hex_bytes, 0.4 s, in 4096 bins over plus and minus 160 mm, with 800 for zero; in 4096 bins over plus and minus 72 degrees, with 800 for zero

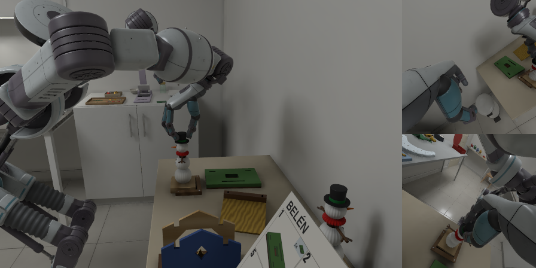R -63 324 930, 0 100 -1, -99 0 -13, 21, tips 21 37 152, 34 79 154, 9 79 154. L -124 200 1231, 0 100 1, -100 0 -1, 41, tips 22 -16 147, 22 -101 148, 9 -54 93. Base. Camera 522, 0 33 94, 100 1 0

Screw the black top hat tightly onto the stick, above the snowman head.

8087FB8087FB800C86F268008008008017EF7FC8047EF804800800800800800800A74800800800800800800800800800800800800
